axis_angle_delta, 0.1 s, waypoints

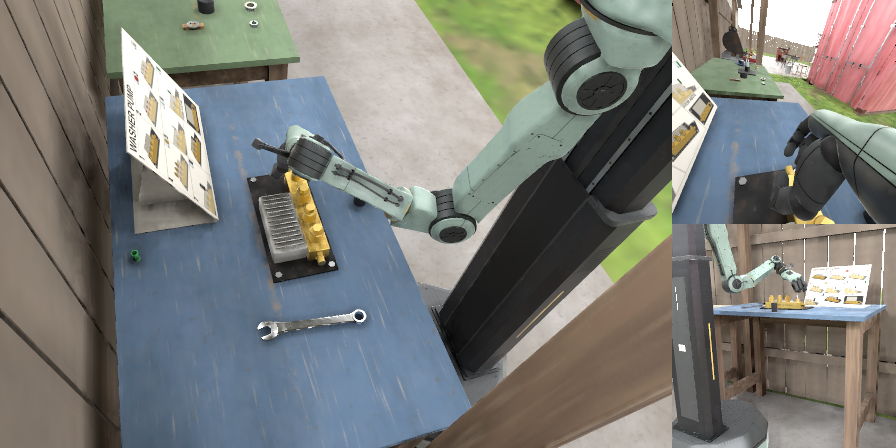R 484 -319 950, 28 -29 -91, -54 -84 10, 15, tips 22 32 129, 23 80 130, 8 52 89, -13 48 79. Base. Camera 685 479 1817, -26 -54 -80, -95 29 11

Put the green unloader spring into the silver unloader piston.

position: 4.2 -0.8 0.4; rotation: -0.22 0.23 0.95 9.5; gripper: 1.6; thumb: 0.0 0.0 0.0; index: 0.0 0.0 0.0; middle: 0.0 0.0 0.0; ring: 0.0 0.0 0.0
base: 0.0 0.0 0.1
